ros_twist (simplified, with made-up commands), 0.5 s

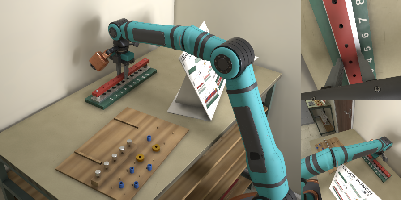R 868 -37 66, 0 0 -100, -100 -7 0, 30. Base. Camera -143 1001 878, 53 -65 -55, -78 -63 0

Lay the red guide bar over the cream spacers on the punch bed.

twist: {linear: {x: 0.001, y: 0.000, z: -0.011}, angular: {x: 0.00, y: 0.00, z: 0.00}}
gripper: {position: 0.000}
cmd_vel: {linear: {x: 0.000, y: 0.000}, angular: {z: 0.000}}
